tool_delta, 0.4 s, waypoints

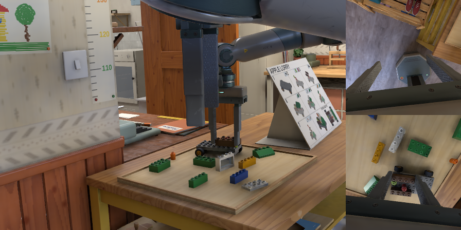R 144 345 1267, 0 100 0, -90 0 44, 63. L 42 122 638, 0 100 0, 24 0 97, 128. Base. Camera 1212, -1 20 98, 100 5 0

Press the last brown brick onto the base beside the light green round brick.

R500500504500500500487 L500500500500500500500 B500500500
